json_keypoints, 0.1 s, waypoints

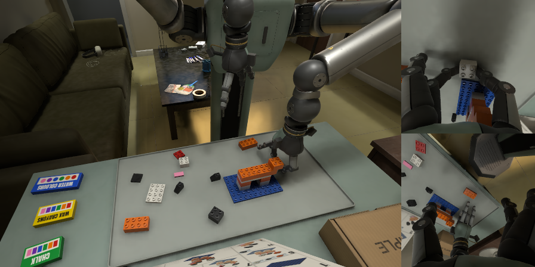R 347 -77 224, -3 3 -100, -84 54 5, 126, tips 0 -73 146, 23 102 129, 0 73 147, -23 102 129. L 487 70 27, -5 -2 -100, 95 30 -5, 26, tips 0 22 144, 23 -81 144, 0 -22 146, -23 -90 140. Base. Camera 937 -195 560, -76 1 -65, 4 100 -3
{"right": {"points": [350.7, -81.4, 343.7, 408.1, -116.8, 220.5, 285.2, -38.1, 227.2], "thumb": [0.0, -73.4, 145.7], "index": [23.0, 102.4, 129.0], "middle": [0.0, 72.9, 146.7], "ring": [-23.0, 102.4, 129.3]}, "left": {"points": [493.2, 72.7, 147.0, 509.4, 77.6, 25.9, 465.3, 63.4, 28.3], "thumb": [0.0, 22.0, 144.5], "index": [23.0, -81.1, 143.7], "middle": [0.0, -22.1, 145.9], "ring": [-23.0, -89.6, 139.7]}, "base": [0.0, 0.0, 0.000]}

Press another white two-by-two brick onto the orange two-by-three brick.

{"right": {"points": [353.7, -87.6, 340.1, 408.1, -125.3, 216.8, 291.5, -41.7, 223.6], "thumb": [0.0, -70.2, 145.4], "index": [23.0, 102.4, 128.9], "middle": [0.0, 68.2, 146.6], "ring": [-23.0, 102.3, 129.4]}, "left": {"points": [493.5, 73.2, 147.3, 503.1, 75.8, 26.6, 472.4, 66.1, 28.3], "thumb": [0.0, 11.5, 140.7], "index": [23.0, -78.0, 144.5], "middle": [0.0, -7.1, 141.2], "ring": [-23.0, -88.4, 140.7]}, "base": [0.6, 0.1, 0.000]}
